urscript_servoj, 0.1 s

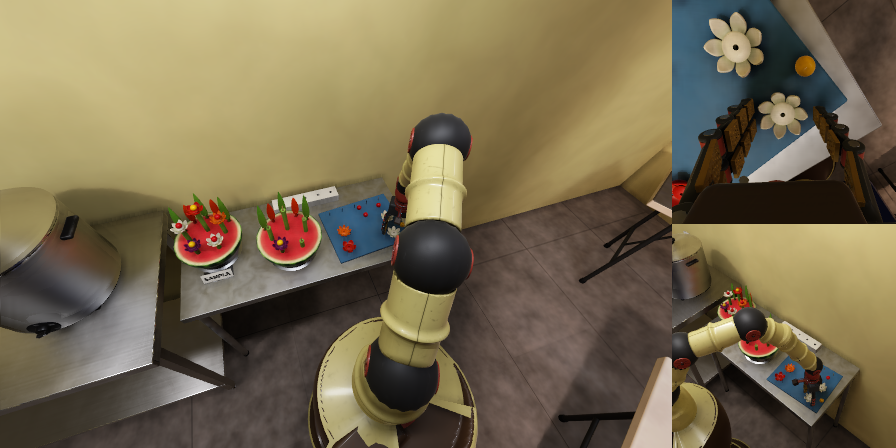R joints 50 35 34 81 0 29 5, 418 -455 38, 0 0 -100, -82 -58 0, 70. Torso joints 299. Camera 36 140 983, 47 -36 -80, -60 -80 0
servoj([0.8656, 0.6023, 0.6016, 1.4167, 0.0022, 0.5141, 0.0891])
rq_move(120)
set_torso([0.299])

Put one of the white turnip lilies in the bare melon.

servoj([0.8669, 0.5968, 0.6055, 1.4225, 0.0058, 0.5029, 0.0846])
rq_move(154)
